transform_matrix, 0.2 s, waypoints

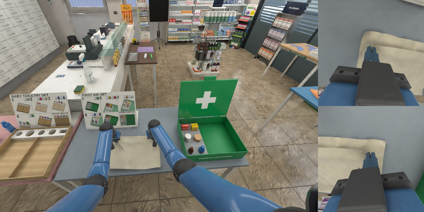R 650 -4 827, 25 6 -97, 21 -98 0, 3. L 650 264 827, 26 0 -97, 0 -100 0, 2. Base. Camera 112 -7 1649, 73 -6 -68, -8 -100 0
right matrix: 0.945 0.208 0.253 0.650 0.201 -0.978 0.055 -0.004 0.259 -0.001 -0.966 0.827; gripper: 0.003
left matrix: 0.966 0.000 0.258 0.650 0.000 -1.000 0.004 0.264 0.258 -0.004 -0.966 0.827; gripper: 0.002
base: 0.000 0.000 0.000

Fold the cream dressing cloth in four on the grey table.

right matrix: 0.943 0.191 0.271 0.652 0.183 -0.982 0.053 -0.004 0.276 -0.001 -0.961 0.824; gripper: 0.004
left matrix: 0.966 0.000 0.258 0.653 -0.001 -1.000 0.004 0.265 0.258 -0.004 -0.966 0.824; gripper: 0.000
